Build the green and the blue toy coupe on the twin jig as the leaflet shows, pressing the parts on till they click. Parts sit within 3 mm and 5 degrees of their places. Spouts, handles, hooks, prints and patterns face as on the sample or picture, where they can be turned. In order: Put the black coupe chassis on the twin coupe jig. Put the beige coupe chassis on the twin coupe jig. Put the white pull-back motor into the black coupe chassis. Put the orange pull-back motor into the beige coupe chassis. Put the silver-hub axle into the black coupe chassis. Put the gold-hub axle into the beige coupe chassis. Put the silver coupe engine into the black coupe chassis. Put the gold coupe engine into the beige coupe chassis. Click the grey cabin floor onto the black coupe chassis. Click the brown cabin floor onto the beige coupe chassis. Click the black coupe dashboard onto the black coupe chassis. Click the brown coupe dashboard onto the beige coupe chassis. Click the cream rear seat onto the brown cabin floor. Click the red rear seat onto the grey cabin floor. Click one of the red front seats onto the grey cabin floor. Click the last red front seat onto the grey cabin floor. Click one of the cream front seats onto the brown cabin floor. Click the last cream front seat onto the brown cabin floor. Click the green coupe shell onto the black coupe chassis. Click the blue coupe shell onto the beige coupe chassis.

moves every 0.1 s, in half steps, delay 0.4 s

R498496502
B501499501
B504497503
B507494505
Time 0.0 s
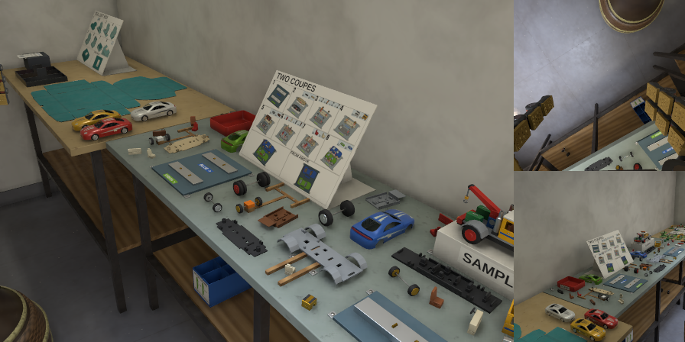C527 R360585481500600499495501600132e300438519

B511491508
B515487511
B520484515
B523481517
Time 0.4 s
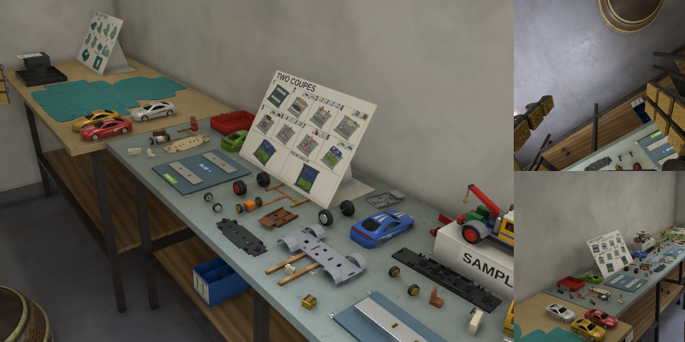C527 R361585481500600499495501600132e300438519

B526478520
B529476522
B533474525
B536471526
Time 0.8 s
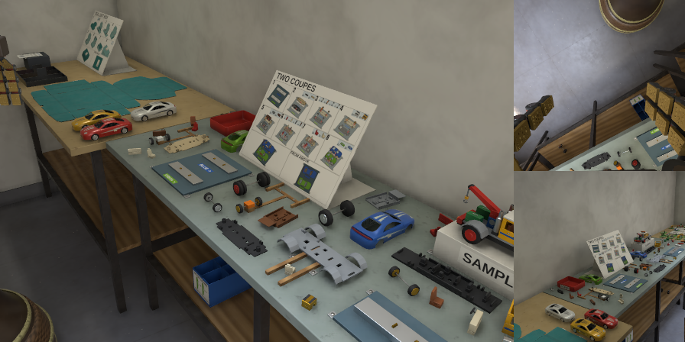C527 R371585480500600499491501600132e307439516

B539469528
B541467530
B543466532
B544465533
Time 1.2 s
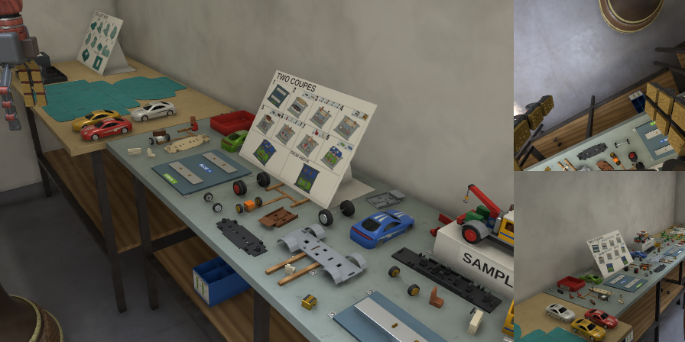C527 R387585478500600499485501599132e321438511

B545464534
B547463534
B548462535
B548462535
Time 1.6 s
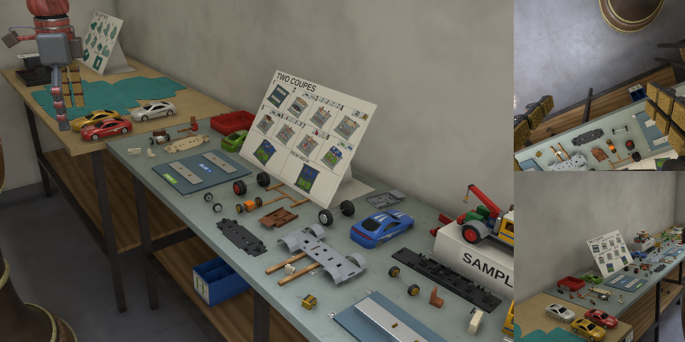C527 R410585478500600499477501597132e341438506

B547462535
B547462535
B547463535
B546464534
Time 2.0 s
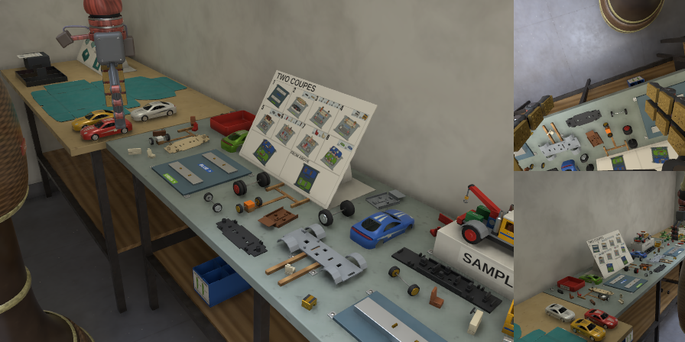C527 R436585481500600499467501595132e364438501

B544465532
B542466531
B541467530
B538469528
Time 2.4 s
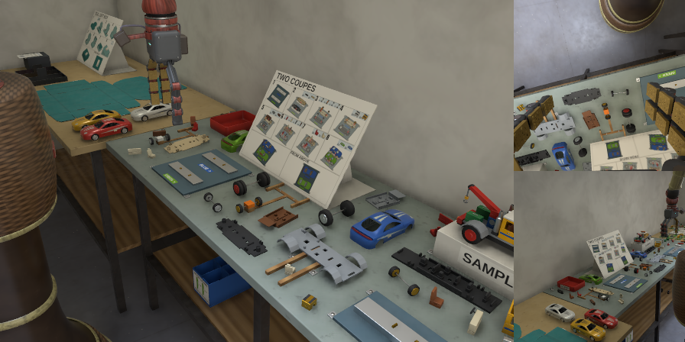C527 R461585486500600499458501591132e387438499

B535471526
B532474524
B530476522
B526479520
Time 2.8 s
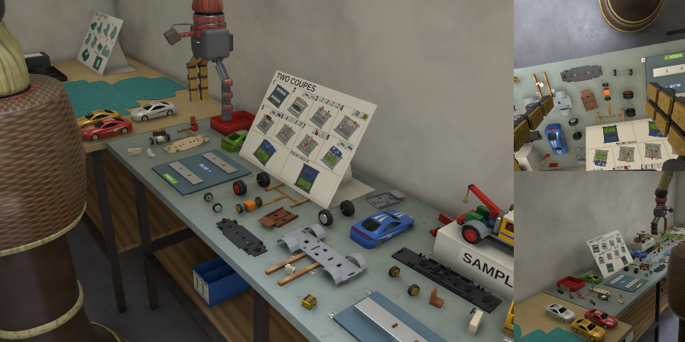C527 R483585493500600499451501587132e409438499

B523482517
B519485514
B515487511
B511490509
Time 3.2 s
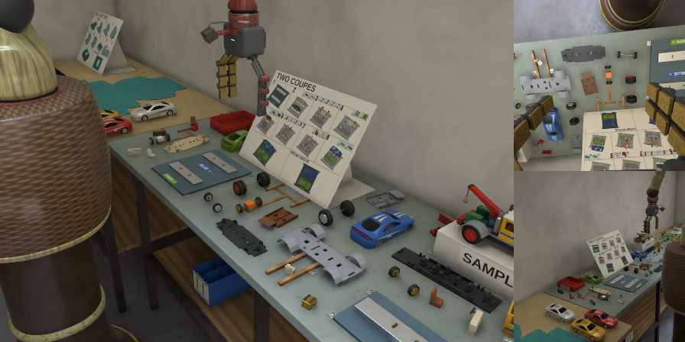C527 R500585499500600499445501584132e426438501

B507494506
hold
hold
hold
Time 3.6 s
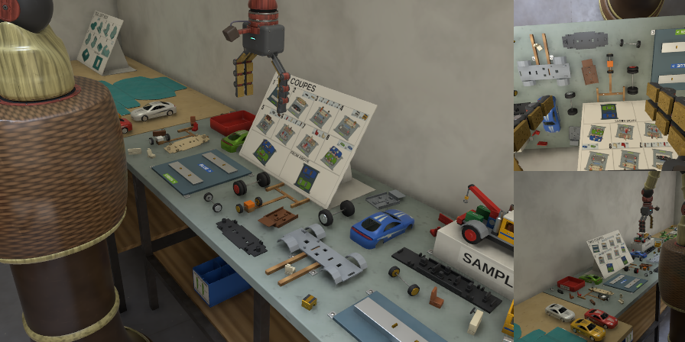C527 R509585503500600499442501581132e436438502

hold
hold
hold
R498502500
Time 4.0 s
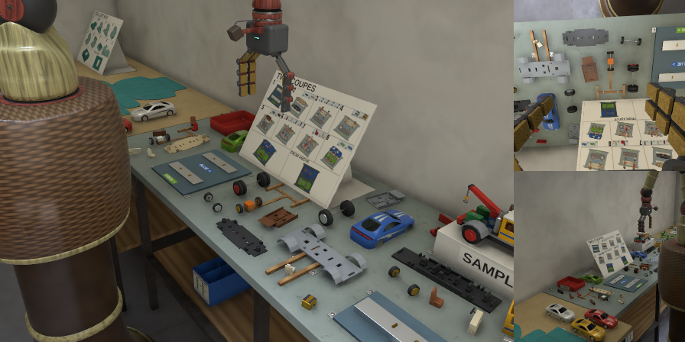C527 R510585504500600500441501581132e438438503

R496510502e504516502
R494522501e504530502
R494534501e504542502
R498542500e508548501
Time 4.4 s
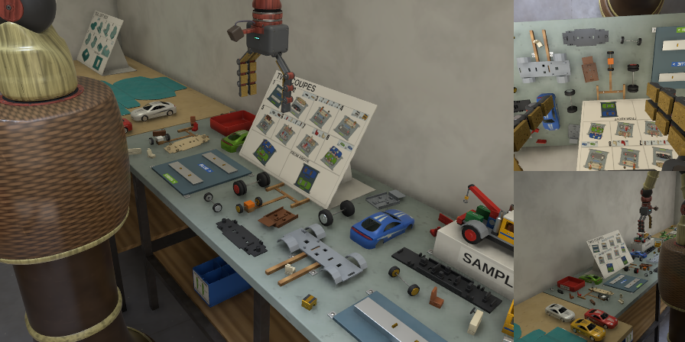C527 R511585504500600500441500581132e439438503

R498552500e512554501
R498550500e510552501
R496544502e506548503
R496538502e504546502
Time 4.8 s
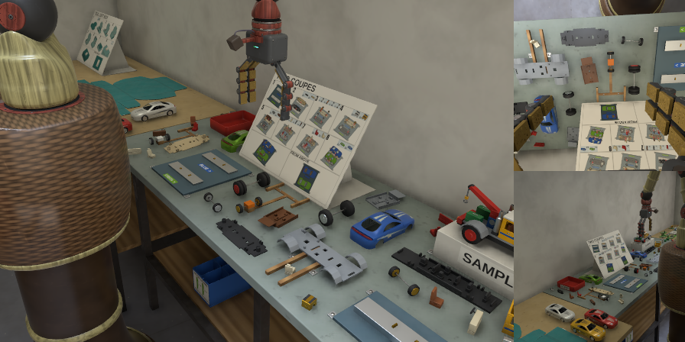C527 R510591504500600500441501581132e439443503

R496540500e506548503
R498542500e506548501
R498540500e506548501
R498540502e506546503
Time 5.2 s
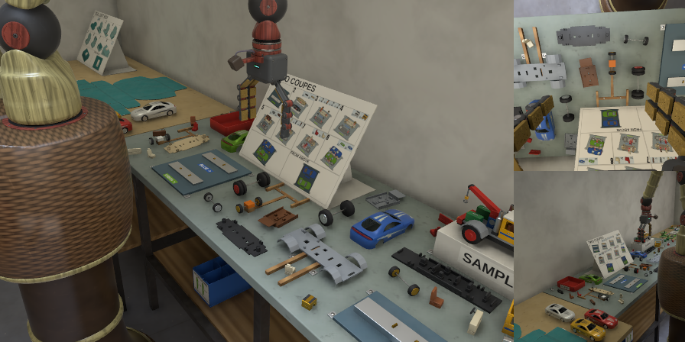C527 R510601504500600500441500581132e440453503

R498538500e504544502
R496538500e504546502
R496538500e504546502
R496540502e506546503
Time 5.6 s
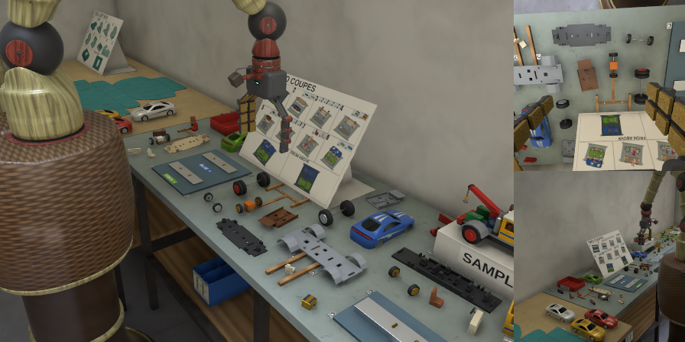C527 R510610504500600500441500581132e440462503

R498538502e504544502
R498538500e504546502
R498538500e504546500
R496538500e504546500
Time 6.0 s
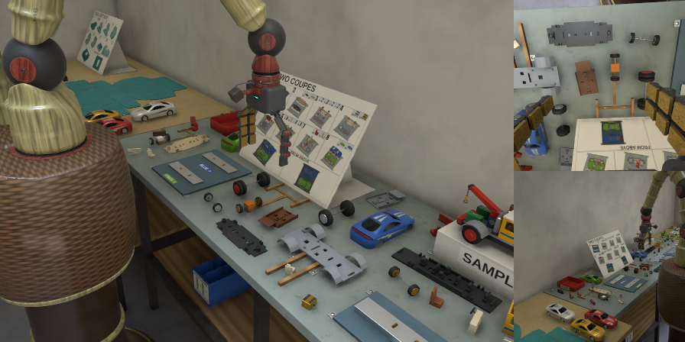C527 R510619504500600500441501581132e439470503

R498538502e506546503
R498538502e504544502
R498534500e502542502
R496522500e498536502
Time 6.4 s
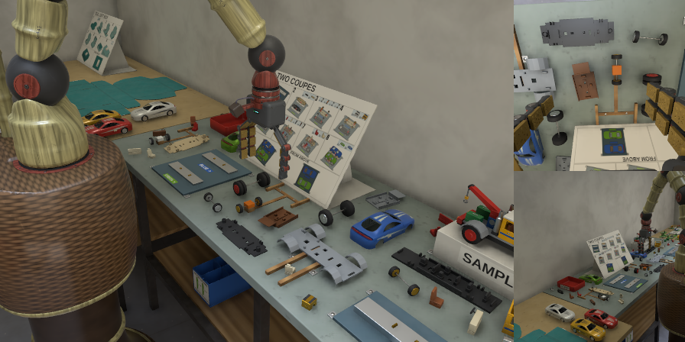C527 R510627504500600500441500581132e439479503

R496508500
hold
hold
hold
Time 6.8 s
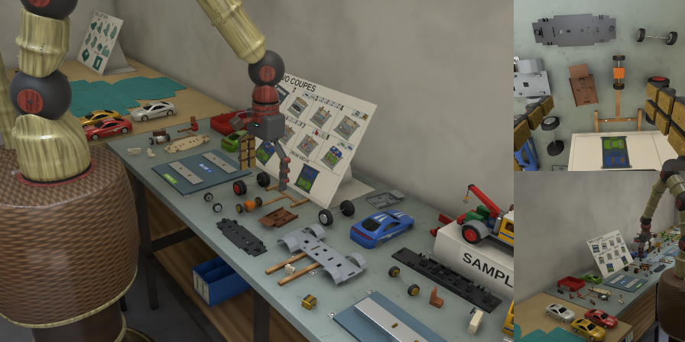C527 R510635504500600500441501581132e439487503

hold
hold
R498498500500502500460
R498498500500506500460
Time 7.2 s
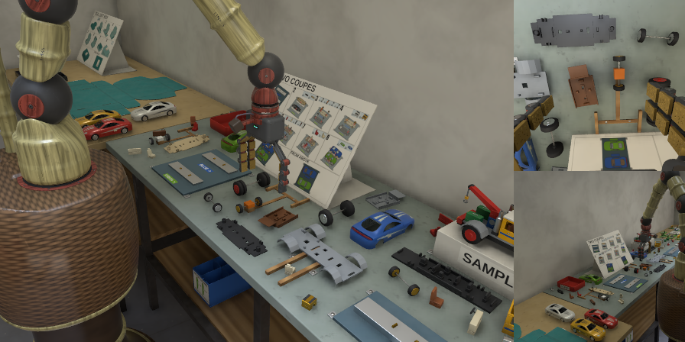C527 R510636504500600500441501581132e438489503

R496498500500516500460
R496498498500528500500
R494496495500542500500
R493496493500554500460
R491496491500562500460
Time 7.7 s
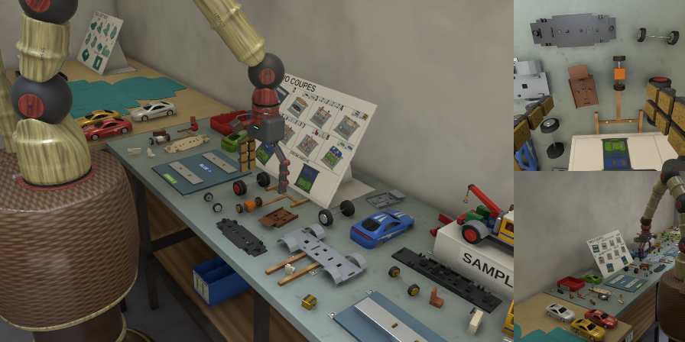C527 R510636504500600500443500582132e439489503

R489498489500568500460
R487498486498570500460
R484498482498570500460
R482496480500568500460
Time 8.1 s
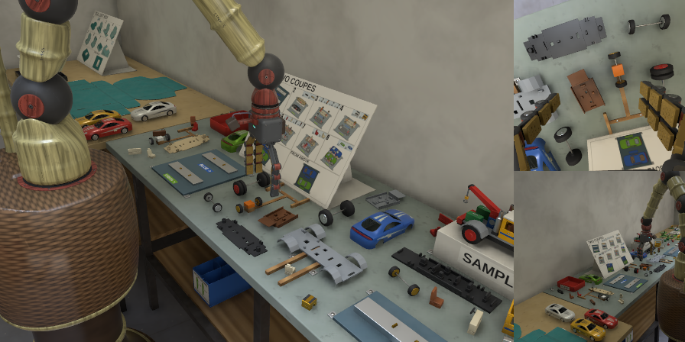C527 R510636503500600500467500594113e438489502

R480496478500570500464
R481496476500570500500
R479498473500570500500
R479498471500570500500
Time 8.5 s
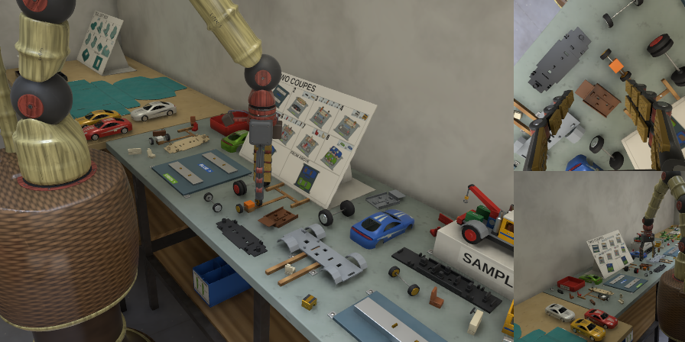C527 R508636500500600499514501599076e437488501

R477498471500570500500
R477496469498570500500
R477496471498570500500
R477496471500570500500
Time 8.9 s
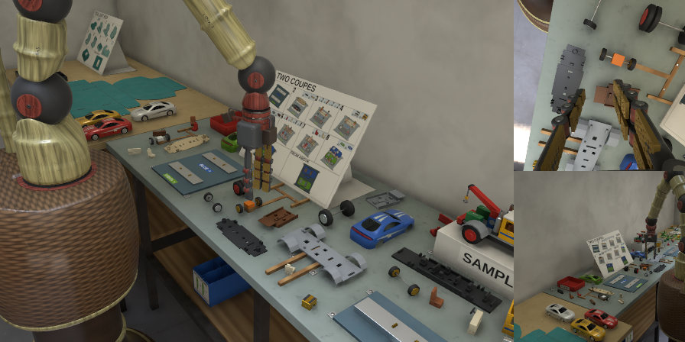C527 R504636495500600500559500581040e435488499

R477498473500570502500
R479496473500570502500
R483496476498570500500
R484496478498570500500
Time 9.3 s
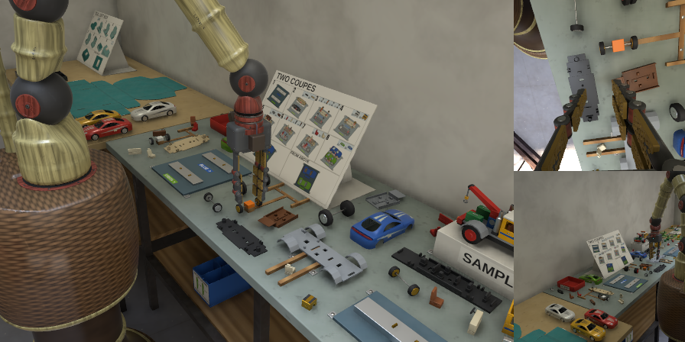C527 R500636489500600500590500543040e432486496

R484498482500570500500
R486498484500570500500
R487498486500568500500
R491496489498566500500
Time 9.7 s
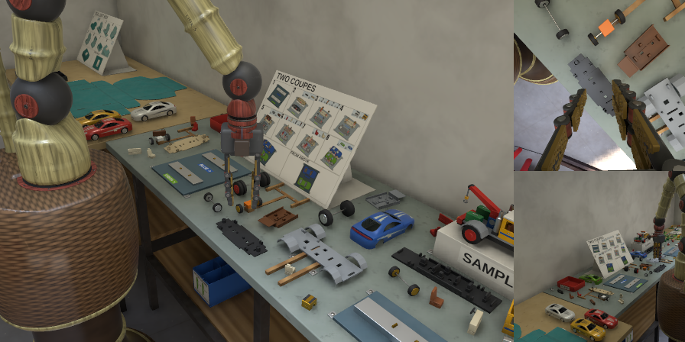C527 R497636484500600500600500496040e430486494

R493500493498562500500
R494510495500550500500
R494522497500538500500
R496524498500522500500
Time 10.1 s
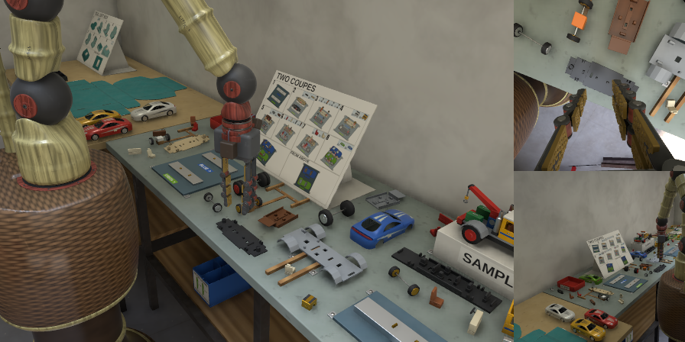C527 R494636480500600500586500450040e429485493

R498520500500512500500
hold
hold
R496496500
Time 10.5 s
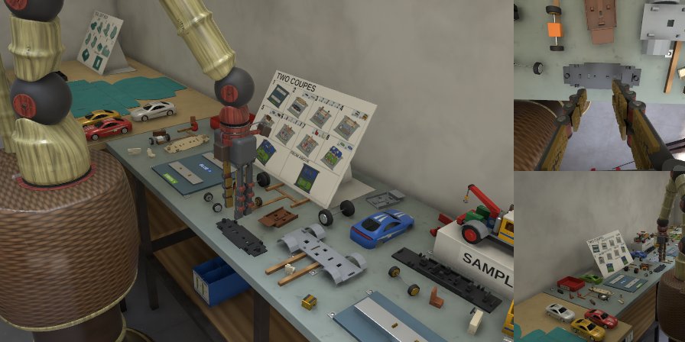C527 R493638479500600500563500422040e430486492

hold
hold
hold
R498496502
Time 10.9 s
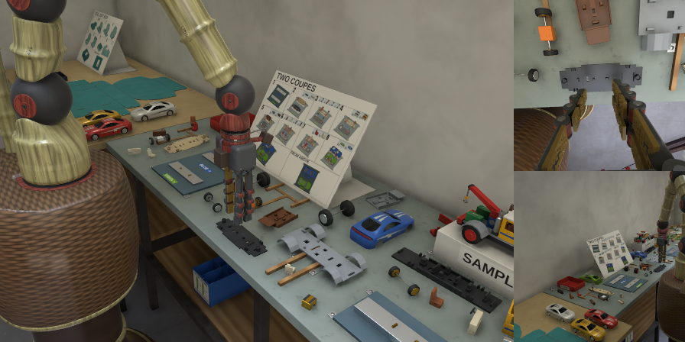C527 R494641479500600500558500419040e432488491

R496494502
hold
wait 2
R500506500
R502520500498498500500
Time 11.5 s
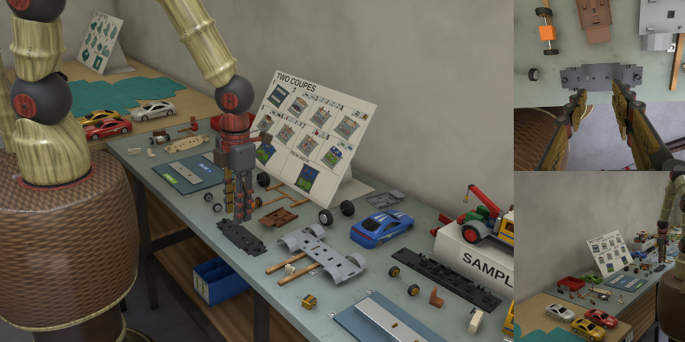C527 R493641479500600500559500419040e432488491

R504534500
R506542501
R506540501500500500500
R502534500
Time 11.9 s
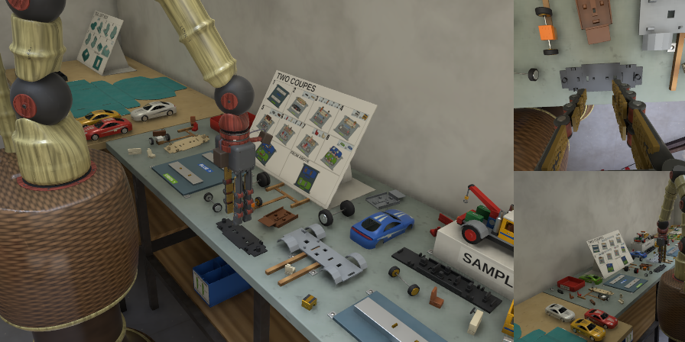C527 R493642479500600500559500419040e432488491

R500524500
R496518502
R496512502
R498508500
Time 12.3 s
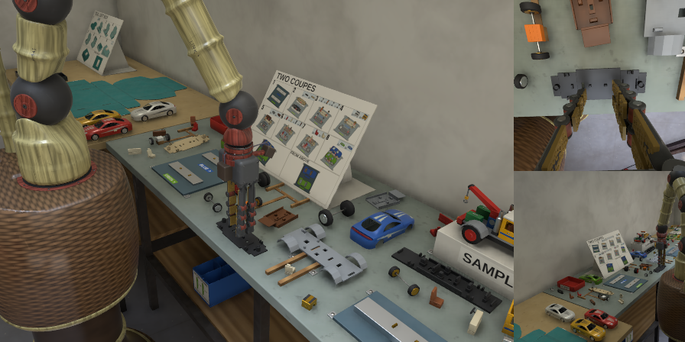C527 R495651479499600499559500420040e439492490

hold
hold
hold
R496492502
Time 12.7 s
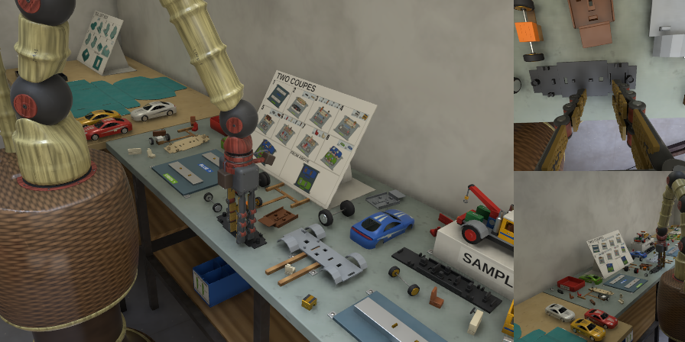C527 R495655479499600499559500420040e442495490

R498486502
R498472502
R498458500500502500500
R498446500
R498448502
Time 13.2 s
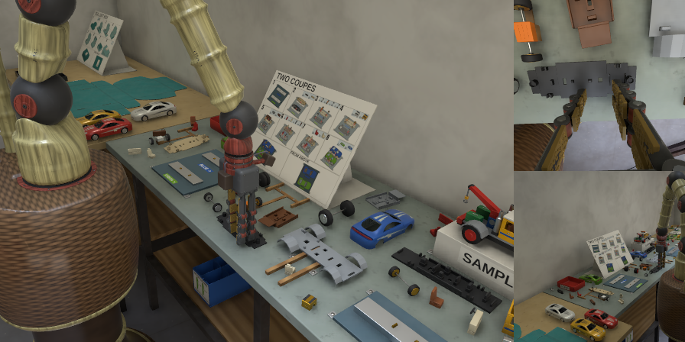C527 R495655479500600499559500420040e442495490

R498462502
R498482500
hold
R500496500
